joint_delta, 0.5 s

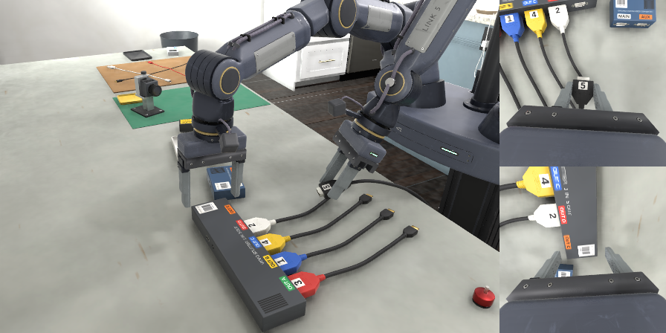R joints -14 82 -12 23 -9 76 111, 696 -75 62, 5 -1 -100, 99 -12 5, 86. L joints -45 53 -27 114 -49 -2 52, 477 8 51, 42 -18 -89, -40 -91 0, 39. Torso joints 524. Camera 1000 504 488, -48 -72 -49, -84 55 1

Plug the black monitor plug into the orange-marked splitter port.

R510530499500500469501500 L501499502500500502500486
